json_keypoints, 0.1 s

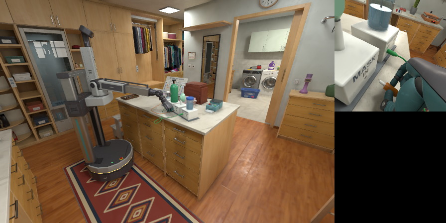R 840 -302 918, 27 22 -94, 46 -88 -8, 0, tips 19 37 104, 18 60 105, 7 32 69, -8 29 63, -17 31 56. Base. Camera 686 -1610 1475, 7 92 -39, 100 -9 -3
{"arm": {"points": [807.2, -329.1, 1030.3, 835.5, -293.4, 918.8, 844.7, -311.1, 917.3], "thumb": [18.9, 36.7, 103.6], "index": [18.5, 60.3, 104.7], "middle": [7.1, 32.4, 69.3], "ring": [-7.9, 28.9, 63.4], "little": [-17.1, 31.2, 56.0]}, "base": [0.0, 0.0, 0.000]}

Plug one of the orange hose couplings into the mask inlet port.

{"arm": {"points": [818.1, -318.4, 1024.9, 846.9, -286.4, 912.5, 857.1, -303.6, 912.0], "thumb": [19.9, 49.0, 93.7], "index": [20.5, 49.0, 99.5], "middle": [7.1, 32.6, 69.1], "ring": [-7.7, 28.6, 61.8], "little": [-16.3, 31.2, 57.1]}, "base": [0.0, 0.1, 0.000]}
